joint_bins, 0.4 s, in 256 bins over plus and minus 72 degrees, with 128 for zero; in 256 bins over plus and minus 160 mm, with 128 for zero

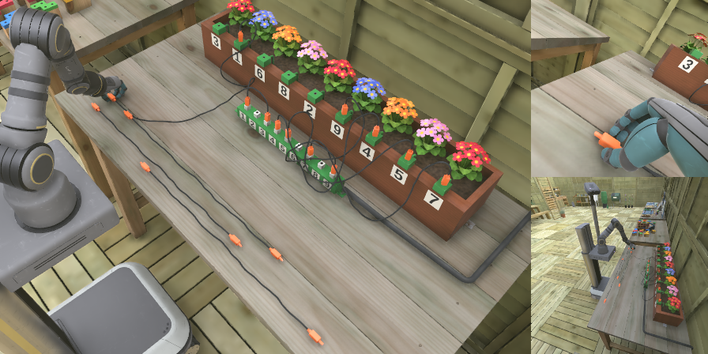R joints -29 39 20 119 56 -28 -17, 396 328 15, 0 31 -95, 100 2 0, 18, tips 13 23 104, 18 53 106, 4 54 105. Torso joints 565. Base. Camera 22 -801 1035, 40 45 -79, 75 -66 0

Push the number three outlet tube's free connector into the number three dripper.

128 128 128 128 128 128 128 22 128 129 128 128 125 128 128 125 128 128 128 128 128
